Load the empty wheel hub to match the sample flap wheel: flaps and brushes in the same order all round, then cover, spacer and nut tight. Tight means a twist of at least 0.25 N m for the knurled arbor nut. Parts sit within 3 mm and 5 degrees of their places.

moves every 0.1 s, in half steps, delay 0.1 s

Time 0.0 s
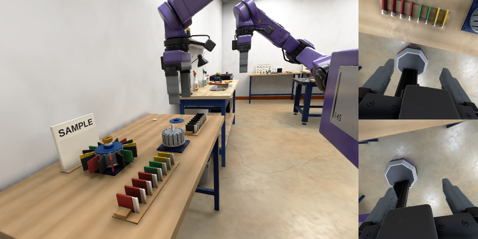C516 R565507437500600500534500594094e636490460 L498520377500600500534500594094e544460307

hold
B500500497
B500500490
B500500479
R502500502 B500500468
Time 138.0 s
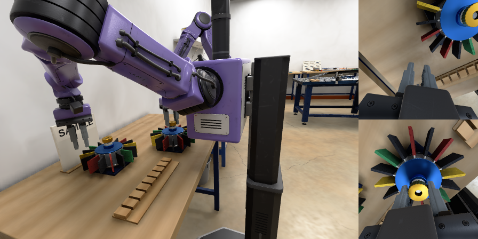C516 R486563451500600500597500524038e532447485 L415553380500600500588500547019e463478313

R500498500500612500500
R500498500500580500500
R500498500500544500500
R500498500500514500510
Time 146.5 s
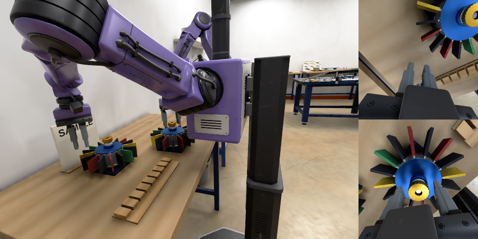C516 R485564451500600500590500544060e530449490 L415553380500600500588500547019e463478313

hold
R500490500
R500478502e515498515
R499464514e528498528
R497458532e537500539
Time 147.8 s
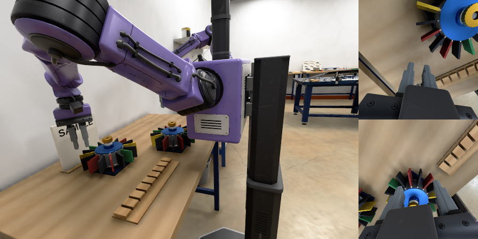C516 R481545485500600499590501545060e552462523 L415553380500600500588500547019e463478313

R490474573e523532532
R494482547e512524523
R496490524e505514512
Re500506504
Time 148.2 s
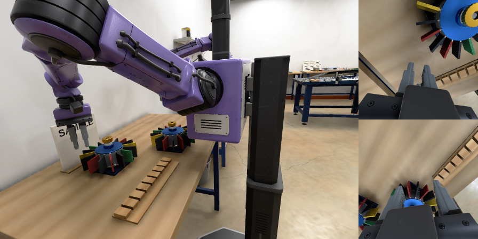C516 R479541498500600499589501545060e556467527 L415553380500600500588500547019e463478313

hold
hold
hold
hold
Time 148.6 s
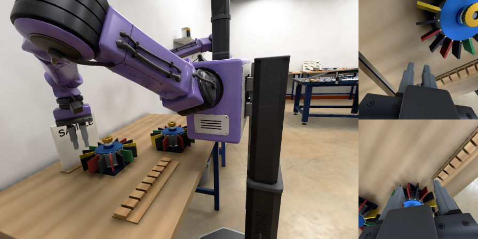C516 R479540498500600500590500545060e556467527 L415553379500600500588500547019e463478313

hold
hold
hold
hold
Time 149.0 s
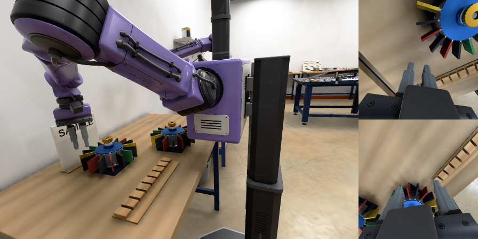C516 R479540498500600500590500545060e556467527 L415553380500600500588500547019e463478313

hold
hold
hold
hold
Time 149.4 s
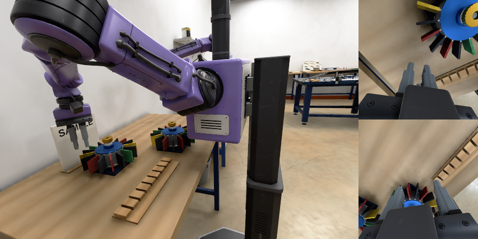C516 R479540498500600500590500545060e556467527 L415553379500600500588500547019e463478313

done
